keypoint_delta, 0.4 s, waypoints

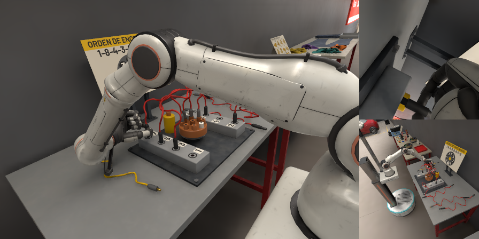R -152 404 804, 86 16 48, -48 -4 87, 4, tips 25 49 153, 26 84 156, 9 64 89, -14 61 80, -31 60 72. Base. Camera 1328, -3 43 90, 100 7 0

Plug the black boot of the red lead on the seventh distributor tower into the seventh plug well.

R503470502490551492486550499t500497499i500502499m500500500r500500500l501499501 B500500500
